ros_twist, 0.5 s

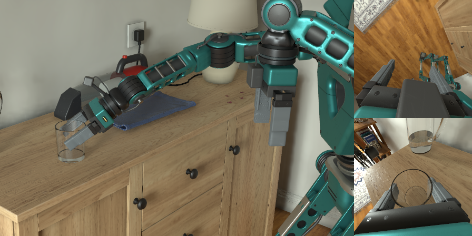R 774 -82 63, 81 17 -57, 20 -98 0, 82. L 390 413 296, 0 0 -100, 0 -100 0, 94. Camera 687 1356 696, -13 -92 -37, -99 12 4

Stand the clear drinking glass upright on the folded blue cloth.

right_twist: {linear: {x: -0.021, y: -0.033, z: 0.072}, angular: {x: 0.00, y: 0.00, z: 0.00}}
right_gripper: {position: 0.072}
left_twist: {linear: {x: 0.000, y: 0.000, z: 0.000}, angular: {x: 0.00, y: 0.00, z: 0.00}}
left_gripper: {position: 0.094}
